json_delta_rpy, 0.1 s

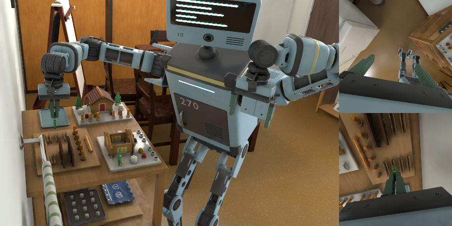R 546 -399 130, 4 -2 -100, 86 -51 5, 6. L 316 295 289, 0 0 -100, 0 -100 0, 110. Base. Camera 1252 622 740, -75 -51 -43, -59 80 8

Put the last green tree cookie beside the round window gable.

{"right": {"position": {"x": -20.5, "y": 18.3, "z": 0.4}, "rotation": {"roll": 0.2, "pitch": 0.2, "yaw": 0.0}, "grip": 0.06}}
